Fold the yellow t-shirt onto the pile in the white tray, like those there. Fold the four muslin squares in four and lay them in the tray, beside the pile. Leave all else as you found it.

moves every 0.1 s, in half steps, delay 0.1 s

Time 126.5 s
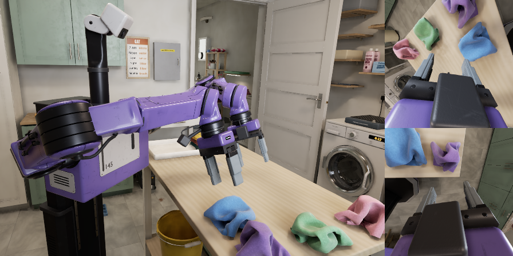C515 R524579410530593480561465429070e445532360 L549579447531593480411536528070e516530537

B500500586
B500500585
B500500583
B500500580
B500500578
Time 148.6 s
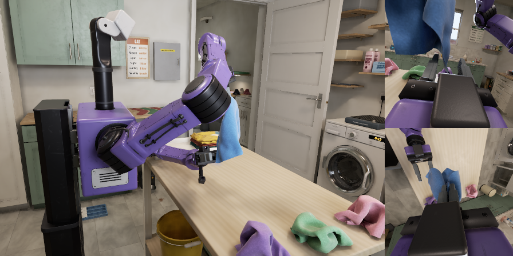C515 R531541484532594514582466545007e506523399 L524584472536459416408500460050e442611575

hold
hold
hold
L497500501500500500484
hold
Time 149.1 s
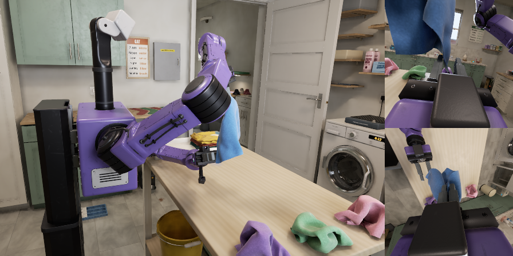C515 R531541484532594514582466545007e506523399 L524584472536459416408500461017e442611575

hold
L500500500
L500500500500500500493
L500500500500500500493
L500500500500500500495
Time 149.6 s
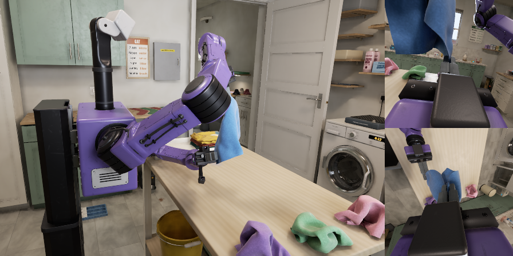C515 R531541484532594514582466545007e506523399 L523584473536459416408500460004e442611576

hold
hold
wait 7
R503498492505500504500 L498492506508500503500
R507494486508498509500 L493484514514500507500
R510490476516498514500 L488472528526498511500
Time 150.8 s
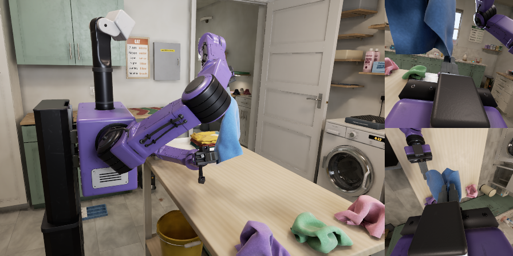C515 R531541484531594515582466545007e506523398 L523583473536461415408500461002e442609578

R512488472521498520500 L484462539535500514500
R512490472524498521500e507538460 L481454549542500519500
R511492474526498524500 L479450554544500519500
R509494480526498524500 L479450561546500520500
R507496486526498524500 L480450563546500520500
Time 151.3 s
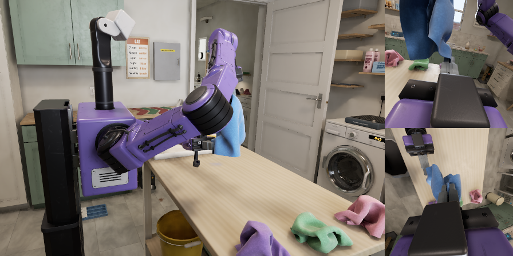C515 R533539479518594530586471542007e507530391 L520575481539487409408500460002e442580595

R503498492524498523500 L483452562546500520500
R501502498523498520500 L484454558546500520500
R497506503521498520500 L485456556546498520500
R496508505521498520500 L486458559546498520500
R493512508519498519500 L486458559548498521500
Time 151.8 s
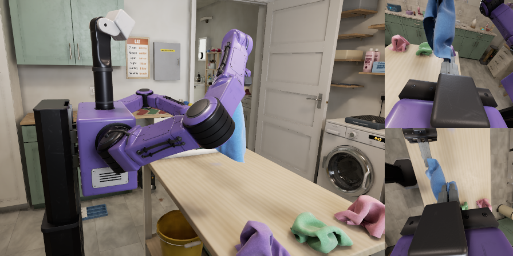C515 R534540478503590544589478539007e507536386 L516566493539520410408500460002e433541599

R492514510519498519500 L486460561548500521500
R492518512519500519500 L486460561548500521500
R492518512519500519500 L486460561548500521500
R491520514519500519500 L486462559548500521500
R489520513517498518500 L487462557548500521500
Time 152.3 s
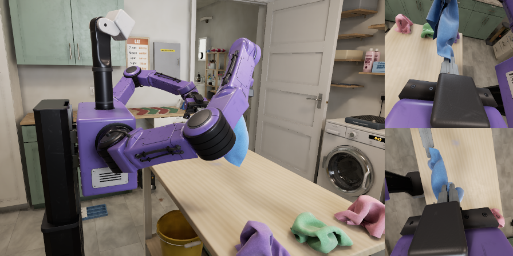C515 R532542480492583555591484537007e508540383 L514559503535549420408500460002e424521592

R489520513518498517500 L487464550548500521500
R489520513518498517500e504536489 L488466547548500521500
R490520516518498517500e502532488 L488470542547500523500
R490522516516498516500e501528490 L488470540548500521500
R490522516513496513500e501522492 L490472537548500521500e514462441
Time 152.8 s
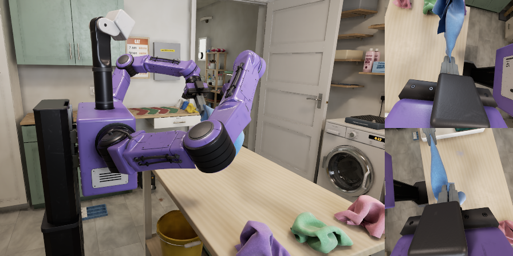C515 R530546482482574564593490537007e508546381 L511551514526575440408500460002e419508580

R488522515513496513500 L490472535548500521500e523472446
R488522517511496512500 L491474533548500521500e527476446
R488524517513498513500 L491476533548500521500
R489524520513498513500 L492476529546502520500
R490526518513498513500 L492478525545502522500
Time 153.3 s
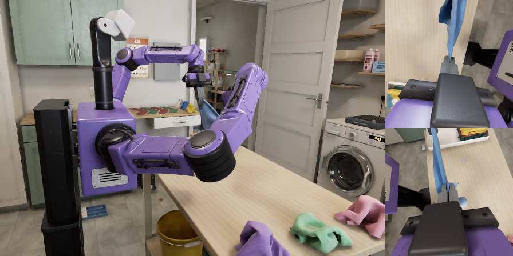C515 R528551486474567570592496538007e508550379 L509546521515593467409500459002e423501569

R490522518511496510500 L493480521542500519500
R490522516509498510500 L494484517537500517500
R492516512508498507500 L495488513530500512500
R493514508506498506540 L495492509522500510500
R499512497509498505540 L496496505514500507500
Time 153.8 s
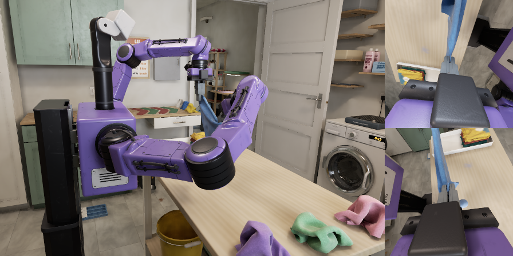C515 R526556489468559574592500540007e508554378 L507542525503600494409500460002e427498557

R505514485511500506527
R514520465516500508500
R522528448518500508504 L500500500
R528536436518500508500
R530542432518500508500
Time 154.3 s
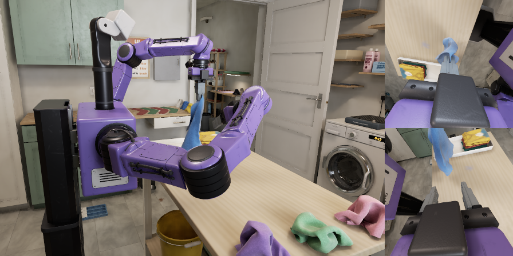C515 R528560484465549580592500540058e503559372 L507541526500600500409500460002e429497554

R530550432516500508500
R528554436516500508500
R525562441516500508500
R522566448518500508500
R517564457516500508500
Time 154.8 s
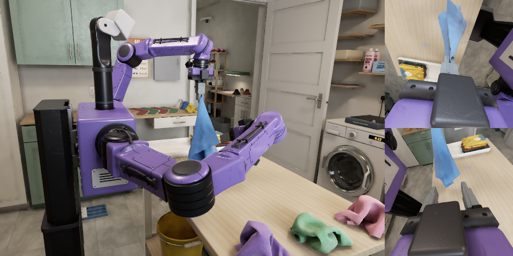C515 R534570471463537585592501540058e496563364 L507541526500600500408500460002e429497554

R514560465515500505500
R511548474511500504500
R508538484508500503500
R503524491
R501512496502500501500
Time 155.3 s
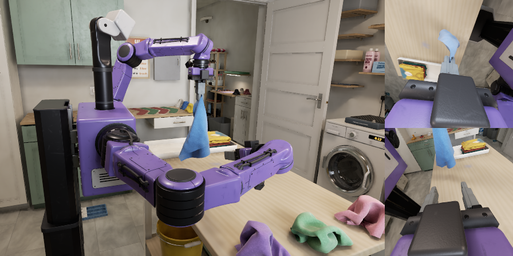C515 R536580465462528588592500540058e493565363 L507541526500600500408500460002e429497554

hold
hold
hold
hold
hold
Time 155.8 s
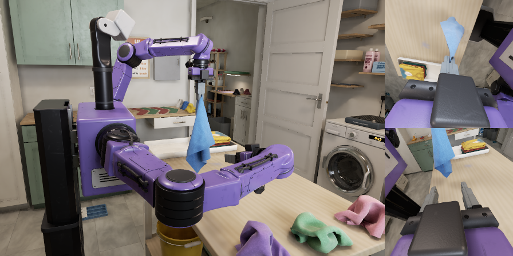C515 R536582465461528588592500540058e493565362 L507541526500600500408500460002e429497554

hold
hold
hold
hold
hold
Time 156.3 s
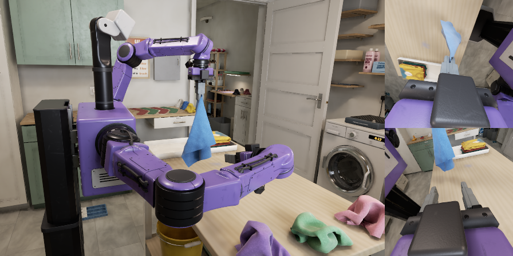C515 R536582465461528588592500540058e493565362 L507541526500600500408500460002e429497554

hold
hold
hold
hold
hold
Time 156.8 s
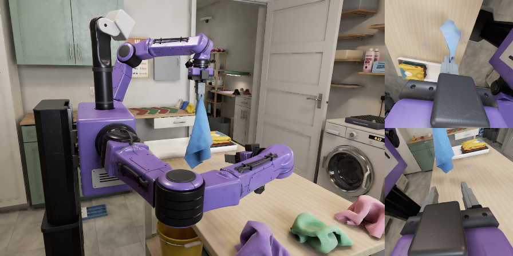C515 R536582465461528588592500540058e493565362 L507541526500600500408500460002e429497554

hold
hold
hold
hold
hold
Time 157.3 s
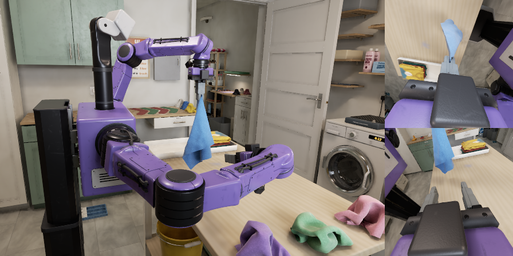C515 R536582465461528588592500540058e493565362 L507541526500600500408500460002e429497554

hold
hold
hold
hold
hold
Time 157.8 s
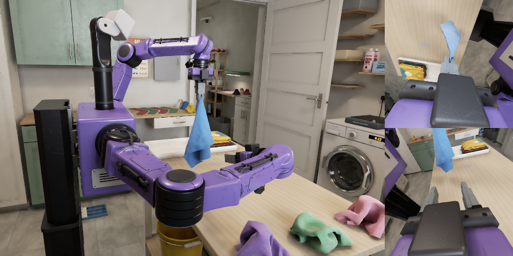C515 R536582465461528588592500540058e493565362 L507541526500600500408500460002e429497554

hold
hold
hold
hold
hold
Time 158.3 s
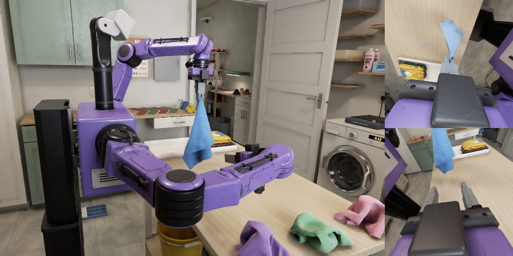C515 R536582465461528588592500540058e493565362 L507541526500600500408500460002e429497554

hold
hold
hold
hold
hold
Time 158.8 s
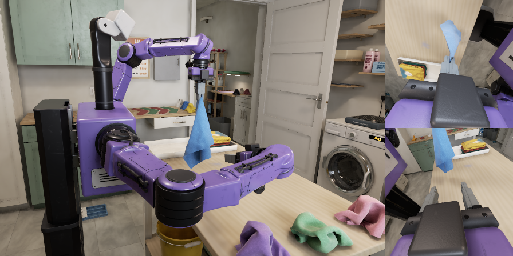C515 R536582465461528588592500540058e493565362 L507541526500600500408500460002e429497554

hold
hold
hold
hold
hold
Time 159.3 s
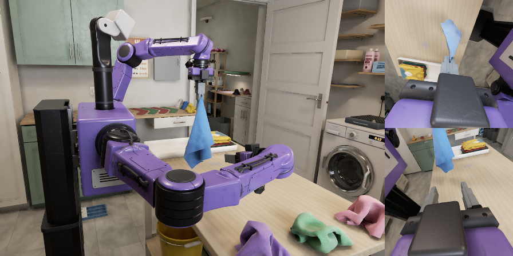C515 R536582465461528588592500540058e493565362 L507541526500600500408500460002e429497554

hold
hold
hold
hold
hold
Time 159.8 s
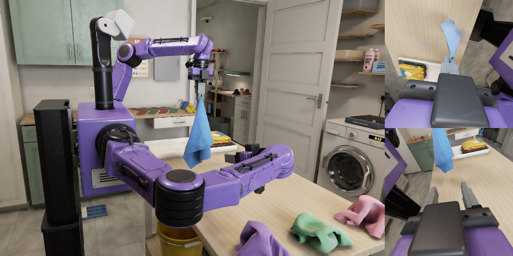C515 R536582465461528588592500540058e493565362 L507541526500600500408500460002e429497554

hold
hold
hold
hold
hold
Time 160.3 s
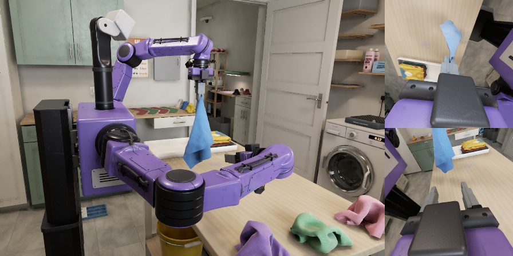C515 R536582465461528588592500540058e493565362 L507541526500600500408500460002e429497554

hold
hold
hold
hold
hold
hold
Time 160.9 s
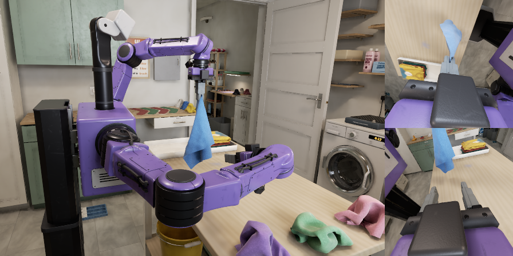C515 R536582465461528588592500540058e493565362 L507541526500600500408500460002e429497554

hold
hold
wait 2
L500500500500502500500
R497498501 L502498501500508500500
R496498505 L504498501500514500500
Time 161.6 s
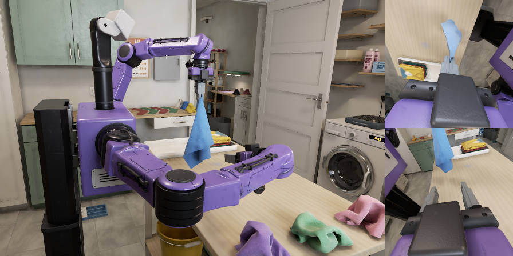C515 R536582465461528588592500540058e493565362 L507541526500600500408500460002e429497554

R495496509 L507496504500526500500
R494494513 L509496505500534500500
R492494516 L511496506500540500500
R492494516 L513496506500542500500
R492494516 L513496506500544500500
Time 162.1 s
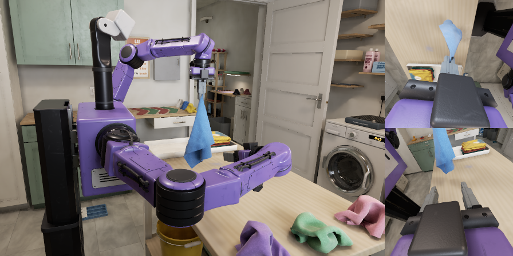C515 R535581467461528588592500540058e493565363 L509541526500600500402500479002e431498555

R490494516 L513496506500544500500
R490494516 L513496506500544500500
R490494516 L513494506500544500500
R492494516 L513494506500544500500
R492494518 L513496506500544500500
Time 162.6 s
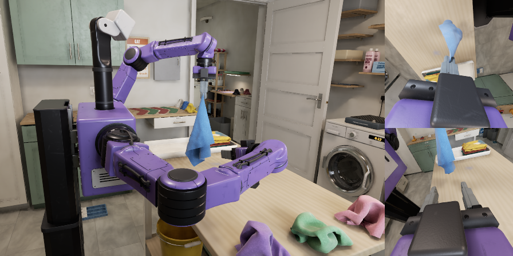C515 R533580470461528588592500540058e494565363 L511540528500600500400500509002e435501558

R492494518 L513496505500544500500
R490494518 L513496505500544500500
R490494516 L513494506501544498500
R492494516 L513494506501544498500
R492494516 L511494506500544500500
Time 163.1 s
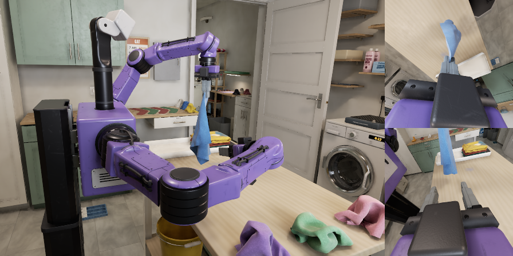C515 R532578473461528588592500540058e495565364 L514539529500600500408500539002e438504560

R492494516 L511496506500544500500e521518512
R492494516 L513496506500544500500e523520512
R492494516 L513496506500544500500
R490494516 L513494506500544500500
R490492518 L513496506500544500500
